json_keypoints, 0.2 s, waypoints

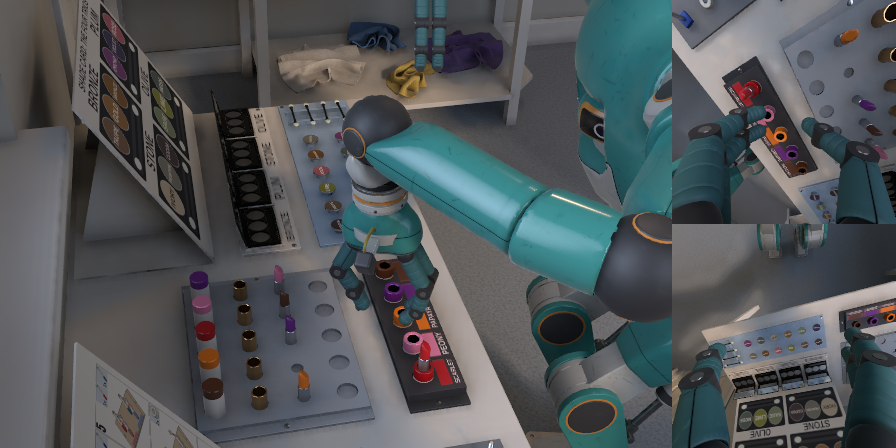R 385 -48 256, 0 0 -100, 0 100 0, 126, tips 0 -75 146, 12 74 147, -12 74 147. L 452 327 93, -7 2 -100, 94 -33 -7, 39, tips 0 28 145, 12 -27 146, -12 -28 146. Camera 517 1133 816, -1 -80 -60, -100 1 0
{"right": {"points": [384.8, -48.4, 375.6, 384.7, -121.5, 255.6, 384.9, 24.6, 255.6], "thumb": [0.0, -74.9, 145.6], "index": [11.5, 73.6, 146.7], "middle": [-11.5, 73.6, 146.7]}, "left": {"points": [460.6, 325.1, 213.2, 479.9, 317.2, 91.4, 424.8, 336.8, 95.5], "thumb": [0.0, 28.3, 145.0], "index": [11.5, -27.4, 146.2], "middle": [-11.5, -27.5, 146.5]}}

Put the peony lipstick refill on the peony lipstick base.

{"right": {"points": [384.8, -48.5, 375.6, 384.7, -121.5, 255.6, 384.8, 24.6, 255.6]}, "left": {"points": [496.4, 291.9, 212.2, 516.8, 284.0, 90.7, 461.7, 303.6, 94.2], "thumb": [0.0, 28.4, 145.0], "index": [11.5, -27.2, 146.2], "middle": [-11.5, -27.3, 146.5]}}
